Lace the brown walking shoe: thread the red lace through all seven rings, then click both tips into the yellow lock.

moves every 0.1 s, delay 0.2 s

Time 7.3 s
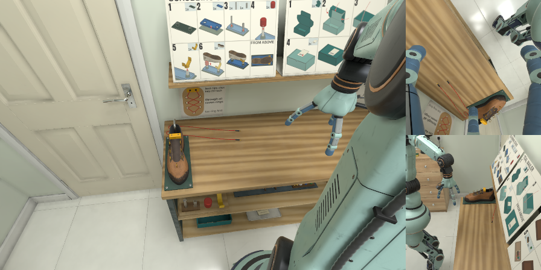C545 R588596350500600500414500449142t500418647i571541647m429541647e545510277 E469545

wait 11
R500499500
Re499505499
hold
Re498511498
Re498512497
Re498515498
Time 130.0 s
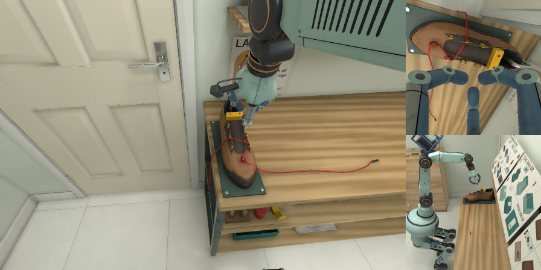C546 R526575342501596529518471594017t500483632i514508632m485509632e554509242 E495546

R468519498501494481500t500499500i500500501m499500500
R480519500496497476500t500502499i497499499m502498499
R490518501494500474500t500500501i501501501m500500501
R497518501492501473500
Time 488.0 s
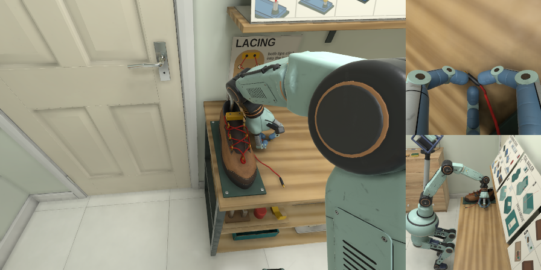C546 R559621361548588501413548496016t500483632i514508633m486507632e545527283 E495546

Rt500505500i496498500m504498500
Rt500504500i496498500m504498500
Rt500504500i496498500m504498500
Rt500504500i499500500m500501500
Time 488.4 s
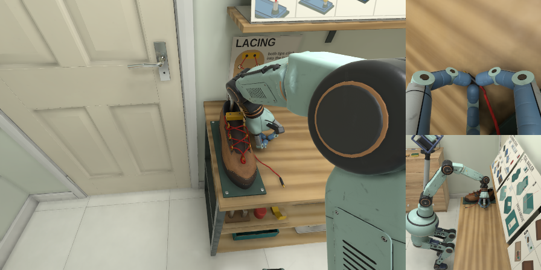C546 R559621361548588501413548496008t500488632i510506633m489506632e545527283 E495546

R501500500t500499500i499500499m502500499
Rt500502498i494497495m506497495
Rt500505496i490494492m510495492
Rt500508494i487493490m513494490
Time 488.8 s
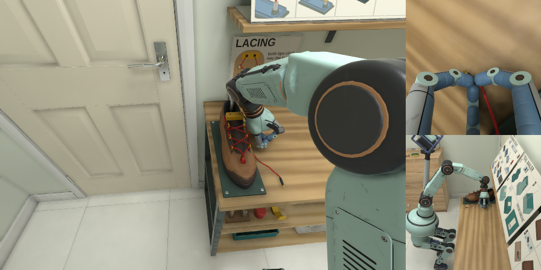C546 R559621361548588501413548496004t500492632i510505633m490505633e545527283 E495546

Rt500506496
Rt500504498
R500501500
hold
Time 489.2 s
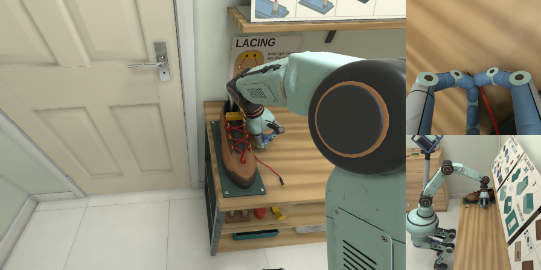C546 R559621361548588501413548496001t500494629i509504633m490504632e545527283 E495546

Rt500503499i487495490
R500501500
hold
hold
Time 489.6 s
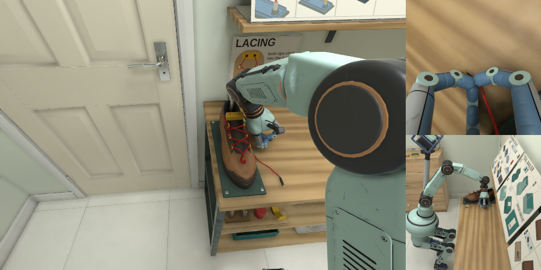C546 R559621361548587501413548496001t500494629i509504633m491504632e545527283 E495546

hold
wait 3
R500500500t500503499i486496489m514496490
hold
hold
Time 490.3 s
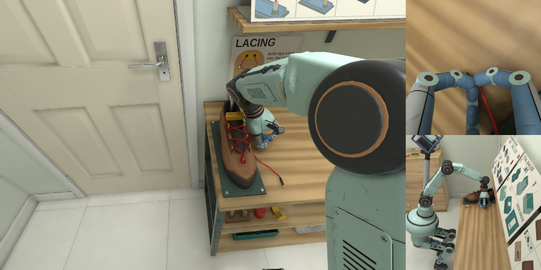C546 R559621361548588502413548496001t500494630i509504633m491503632e545527283 E495546

hold
R500498500
R500495500501500501500
R500492499503502503500
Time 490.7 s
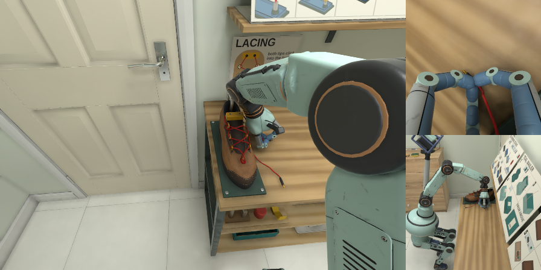C546 R559621361548588501413548496001t500494630i509504632m491504632e545527283 E495546

R501491498505505506500t500502500m514497490
R502491496509509512500
R502492495513513517500
R501490493515515519500
